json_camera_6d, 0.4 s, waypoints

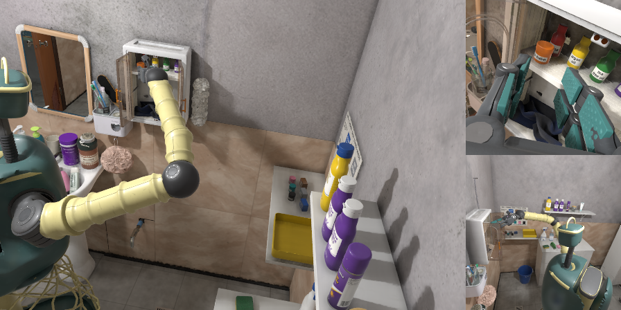R -380 -364 1604, -38 -31 87, 92 -12 36, 41. Base. Camera 2110, 11 -83 -55
{"arm": {"position": [-0.380, -0.364, 1.604], "rotation": [0.008, -0.942, -0.334, 0.923, -0.121, 0.365], "gripper": 0.041}, "base": [0.000, 0.000, 0.000]}

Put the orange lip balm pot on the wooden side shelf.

{"arm": {"position": [-0.425, -0.422, 1.690], "rotation": [0.009, -0.942, -0.335, 0.924, -0.121, 0.364], "gripper": 0.041}, "base": [0.000, 0.000, 0.000]}
